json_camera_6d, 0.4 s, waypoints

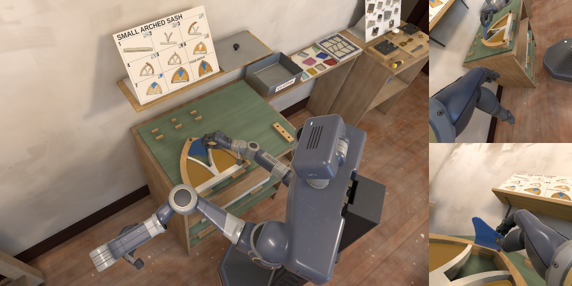R -53 7 1467, -87 20 44, -44 -72 -54, 0, tips 14 40 123, 23 52 125, 5 54 124, -10 43 56, -22 42 51. L -295 394 1148, -4 58 81, -37 75 -56, 96, tips 15 12 123, 21 -106 124, 4 -106 125, -13 -107 122, -28 -104 102. Base. Camera 1314, 4 -58 -81
{"right": {"position": [-0.053, 0.007, 1.467], "rotation": [-0.207, 0.668, -0.715, -0.439, -0.717, -0.542], "gripper": 0.000, "thumb": [0.014, 0.040, 0.123], "index": [0.023, 0.052, 0.125], "middle": [0.005, 0.054, 0.124], "ring": [-0.010, 0.043, 0.056], "little": [-0.022, 0.042, 0.051]}, "left": {"position": [-0.295, 0.394, 1.148], "rotation": [0.930, 0.318, -0.187, -0.367, 0.747, -0.555], "gripper": 0.096, "thumb": [0.015, 0.012, 0.123], "index": [0.021, -0.106, 0.124], "middle": [0.004, -0.106, 0.125], "ring": [-0.013, -0.107, 0.122], "little": [-0.028, -0.104, 0.102]}, "base": [0.000, 0.000, 0.000]}

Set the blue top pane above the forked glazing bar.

{"right": {"position": [-0.054, 0.016, 1.481], "rotation": [-0.195, 0.669, -0.717, -0.438, -0.714, -0.547], "gripper": 0.000, "thumb": [0.017, 0.051, 0.120], "index": [0.021, 0.041, 0.121], "middle": [0.005, 0.047, 0.121], "ring": [-0.011, 0.043, 0.056], "little": [-0.021, 0.041, 0.052]}, "left": {"position": [-0.295, 0.394, 1.147], "rotation": [0.930, 0.318, -0.186, -0.367, 0.746, -0.555], "gripper": 0.096, "thumb": [0.015, 0.012, 0.123], "index": [0.021, -0.106, 0.124], "middle": [0.004, -0.106, 0.125], "ring": [-0.013, -0.107, 0.122], "little": [-0.028, -0.104, 0.102]}, "base": [0.000, 0.000, 0.000]}
